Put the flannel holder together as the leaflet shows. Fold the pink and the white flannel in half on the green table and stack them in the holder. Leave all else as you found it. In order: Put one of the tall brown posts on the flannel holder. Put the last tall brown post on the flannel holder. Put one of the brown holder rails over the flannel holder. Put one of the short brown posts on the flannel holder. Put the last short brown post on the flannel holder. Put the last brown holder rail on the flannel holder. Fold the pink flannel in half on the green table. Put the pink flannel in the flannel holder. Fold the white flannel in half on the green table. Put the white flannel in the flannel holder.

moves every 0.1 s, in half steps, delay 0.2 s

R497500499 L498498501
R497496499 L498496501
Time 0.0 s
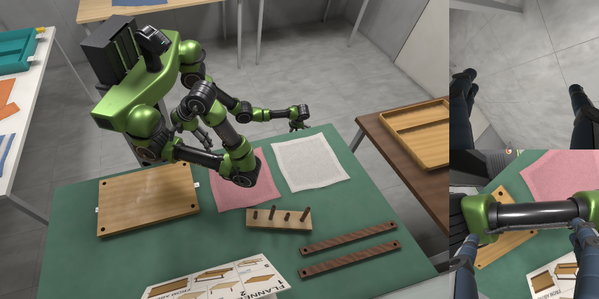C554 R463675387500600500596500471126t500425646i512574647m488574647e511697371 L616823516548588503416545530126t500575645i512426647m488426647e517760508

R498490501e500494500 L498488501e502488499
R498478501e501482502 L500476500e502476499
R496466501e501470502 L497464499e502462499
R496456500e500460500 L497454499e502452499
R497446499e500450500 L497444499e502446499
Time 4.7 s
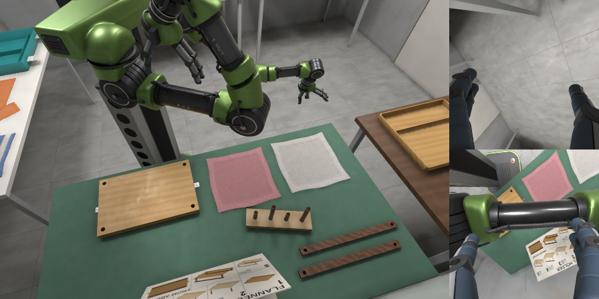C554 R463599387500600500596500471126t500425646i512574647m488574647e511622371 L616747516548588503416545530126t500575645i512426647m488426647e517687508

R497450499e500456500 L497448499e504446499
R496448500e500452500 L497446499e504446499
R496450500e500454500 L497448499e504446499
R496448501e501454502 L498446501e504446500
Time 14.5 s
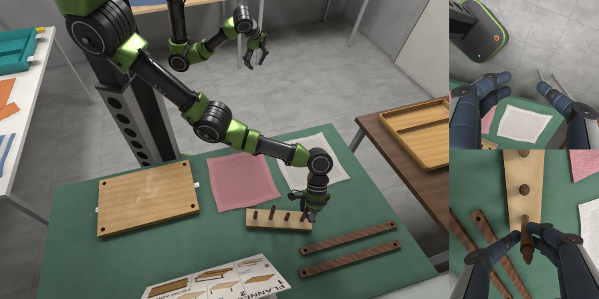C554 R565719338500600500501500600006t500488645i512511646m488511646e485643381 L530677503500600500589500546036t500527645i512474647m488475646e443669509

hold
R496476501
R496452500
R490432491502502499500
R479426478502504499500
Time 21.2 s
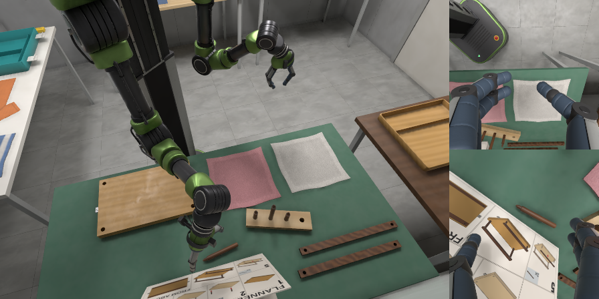C554 R477705305501600501552499585122t500430646i512569647m488568647e434666386 L552677467500600500599500514036t500527645i512474647m488474646e473669501

R523542528487434501500t500512500i500489500m500489500
R524544529487430501500t500512500i500489500m500489500
R526544529487428501500t500511500i500489500m500489500
R525544527487430501500t500511495i500489498m500489497
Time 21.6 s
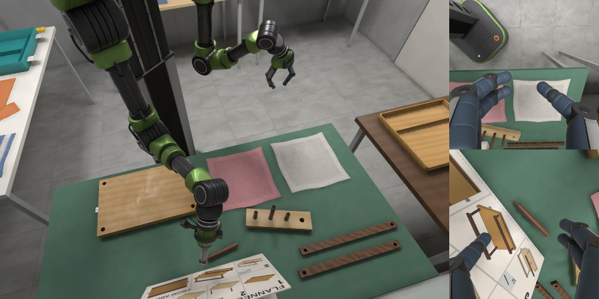C554 R481712309500600495521505598093t500445646i512556647m488555647e429668392 L552677467500600500599500514036t500527645i512474647m488474646e473669501

R521540522487438501500t500512491i500489494m500489493
R518532519489450500500t500513485i500488489m500488487
R511518513493468498500t500512487i500487485m500488486
R505508507t500511492i500489489m500489490
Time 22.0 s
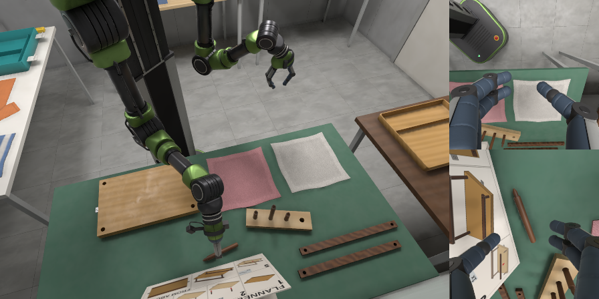C554 R486719313502599489480512597065t500459640i512542644m488541643e423669400 L552677467500600500599500514036t500527645i512474647m488474646e473669501

R501502502499494498500t500511497i500489494m500489495
Rt500506499i500494498m500494499
Rt500503499i500497499m500497499
Rt500503500i500496500m500496500
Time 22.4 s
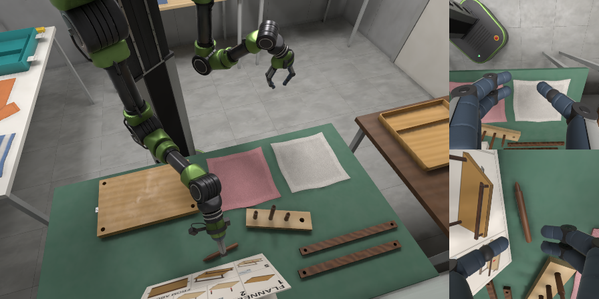C554 R487721314504599487470514594037t500473630i512528631m488527631e421669402 L552677467500600500599500514036t500527645i512474647m488474646e473669501

Rt500502499i500499499m500499499
Rt500504500i500496500m500496500
Rt500505500i500495500m500495500
hold
Rt500501500i500498500m500499500
Rt500502499i500498499m500498499
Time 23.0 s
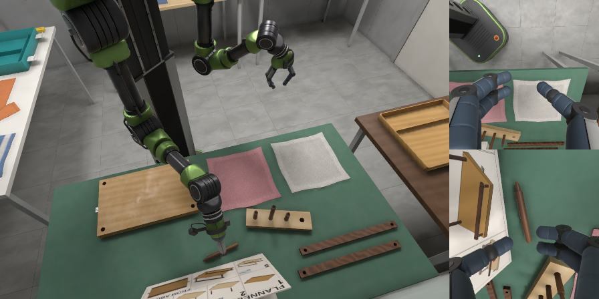C554 R487721314505599487470514594027t500478629i512523630m488522630e421669402 L552677467500600500599500514036t500527645i512474647m488474646e473669501

Rt500500501i500499500m500500501
Rt500502500i500498500m500498500
Rt500504498i500497499m500497499
Rt500500501i500499500m500499500
Rt500499500
Rt500498501
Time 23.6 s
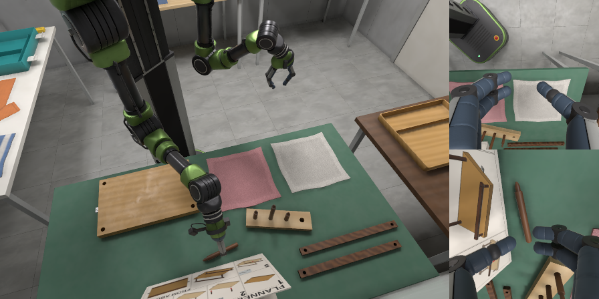C554 R487721314505599487470514594020t500482629i512519630m488518630e421669402 L552677467500600500599500514036t500527645i512474647m488474646e473669501

hold
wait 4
R500520500500498500500t500496500i500504500m500504500
R501540497500496500500
R503564492500492500500
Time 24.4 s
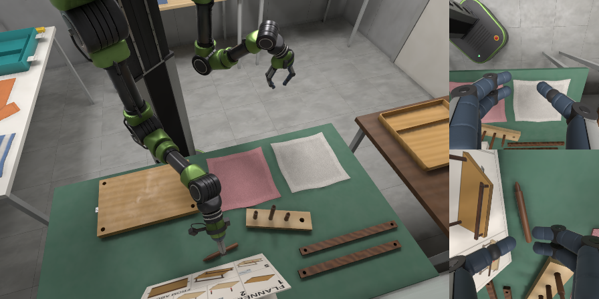C554 R487721314505599487470514594020t500481629i512518630m488518631e421669402 L552677467500600500599500514036t500527645i512474647m488474646e473669501

R503574490500492500500
R503574490500492500500
R503564492
R502550495
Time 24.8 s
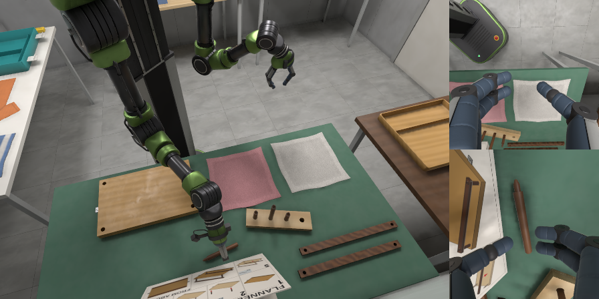C554 R487733312505599487466513593028t500477629i512522630m488522631e422669401 L552677467500600500599500514036t500527645i512474647m488474646e473669501

R501538497
R499526498
R499518498
R500512500
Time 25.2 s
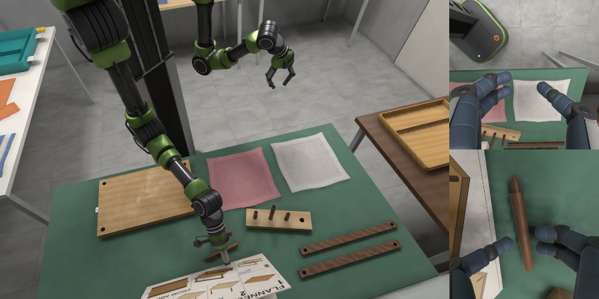C554 R488742311505599488465513593028t500477629i512522630m488522631e424669398 L552677467500600500599500514036t500527645i512474647m488474646e473669501

hold
hold
hold
Rt500504500i500496500m500496500
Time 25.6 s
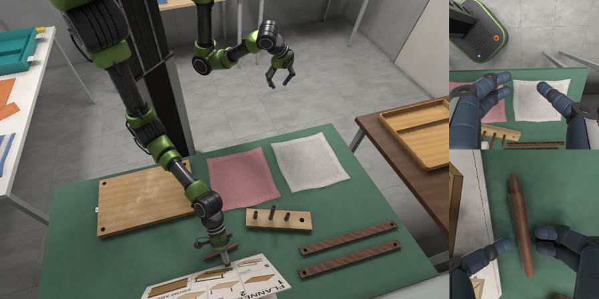C554 R488744311505599487465514593028t500477629i512522630m488522631e425669398 L552677467500600500599500514036t500527645i512474647m488474646e473669501

Rt500505500i500495500m500495500
Rm500495500
Rt500505500i500495500m500495500
Rt500505500i500495500m500495500
Rt500505500m500495500
Rt500502500i500495500m500495500
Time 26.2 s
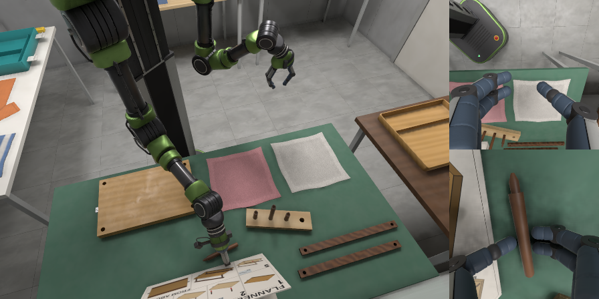C554 R488744311505599487465514593018t500482629i512517630m488517631e425669398 L552677467500600500599500514036t500527645i512474647m488474646e473669501

Rt500499500i500498500m500500499
Rt500502498i500499499m500498498
Rt500505497i500499499m500498498
hold
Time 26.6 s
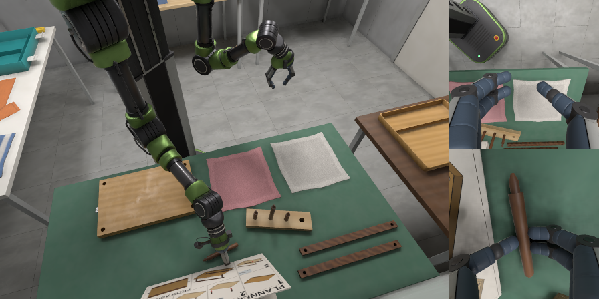C554 R488744311505599487465514593012t500484630i512513631m488514631e425669398 L552677467500600500599500514036t500527645i512474647m488474646e473669501

R498498501
Rt500503499
Rm500497499
Ri500498499
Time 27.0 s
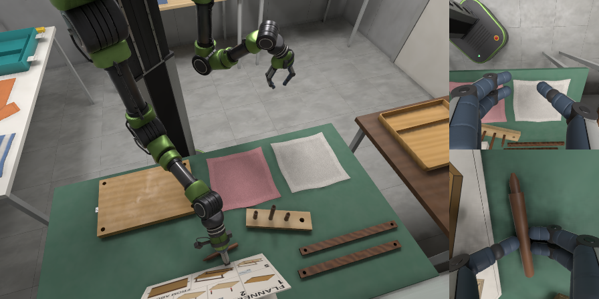C554 R488744311505599487465514592011t500486629i512514630m488514630e425669398 L552677467500600500599500514036t500527645i512474647m488474646e473669501

hold
hold
R499492503
R499486503
R497480503
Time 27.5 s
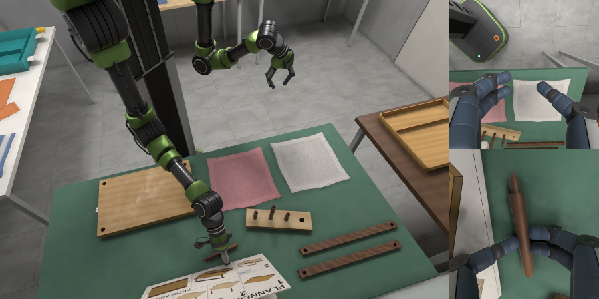C554 R488744311505599487465514593011t500486629i512514630m488514630e425669398 L552677467500600500599500514036t500527645i512474647m488474646e473669501

R497476503i500498499
R498472505500502500500t500502500i500499500m500498500
R498468505500504500500t500502500i500499500
R498466505500508500500t500501501i500498501m500498501
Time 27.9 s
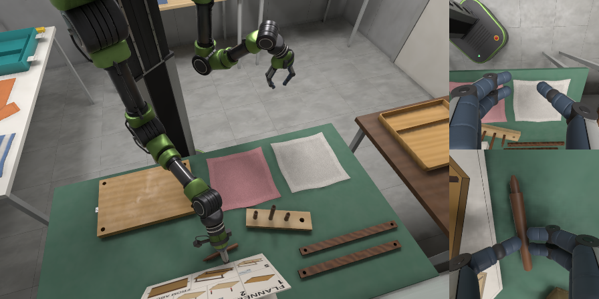C554 R488740311505599487465514593007t500488628i512512629m488512630e424669398 L552677467500600500599500514036t500527645i512474647m488474646e473669501

R498466505500508500500t500503501i500496501m500496501
R498474505500506500500t500503501m500496501
Rt500504500i500496500m500495500
Rt500502500i500498500m500498500
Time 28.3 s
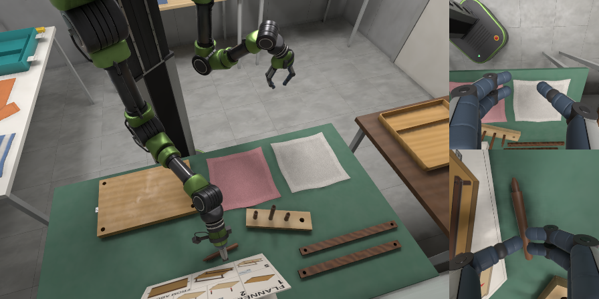C554 R488735312505599487468514594002t500490629i512509630m488509631e423669400 L552677467500600500599500514036t500527645i512474647m488474646e473669501

Rt500502499i500498499m500498499
Rt500503499i500498499m500498499
hold
Rt500497500i500503500m500503500
Rt500488501i500511501m500511501
Rt500483501i500515501m500515501
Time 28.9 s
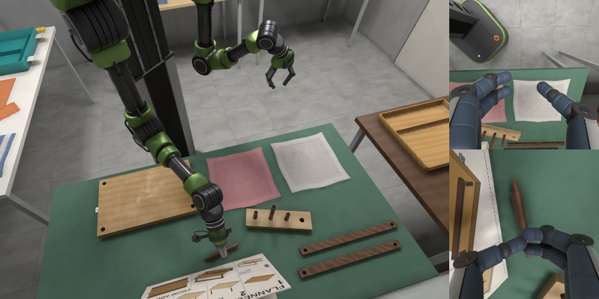C554 R488734312504599487469514594000t500495628i512506630m488505630e423669400 L552677467500600500599500514036t500527645i512474647m488474646e473669501

Ri500513501m500513501
Rm500508500
hold
hold
